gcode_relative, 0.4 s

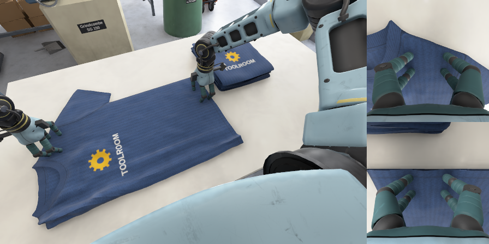R 510 -286 16, 1 0 -100, -100 0 -1, 55, tips 18 -35 131, 19 35 131, -19 36 131, -19 -35 131. L 511 306 16, 0 0 -100, 100 0 0, 55, tips 19 36 130, 19 -35 131, -19 -36 130, -19 35 131. Base. Camera 115 -27 542, 47 -21 -86, -40 -92 0

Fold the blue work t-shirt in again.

T1 G91 G1 X0.0 Y0.0 Z0.0 A0.0 B0.0 C0.0 S16.8
T1 M100 (thumb) 0.6 17.2 -4.3
T1 M100 (index) 0.0 -26.2 -6.2
T1 M100 (middle) 0.0 -25.6 -6.2
T1 M100 (ring) 0.0 25.3 -6.2
T2 G91 G1 X0.0 Y0.0 Z0.0 A0.0 B0.0 C0.0 S11.9
T2 M100 (thumb) 0.0 -20.1 -3.5
T2 M100 (index) 0.0 30.3 -7.5
T2 M100 (middle) 0.0 30.4 -6.6
T2 M100 (ring) 0.0 -30.4 -7.9
